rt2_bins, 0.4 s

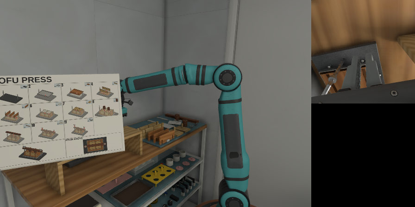R 614 328 106, 9 2 -100, -98 -19 -9, 10. Base. Camera -343 889 489, 73 -65 -22, -66 -75 1

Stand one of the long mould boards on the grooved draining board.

0 130 57 122 127 139 124 204 128 128 128
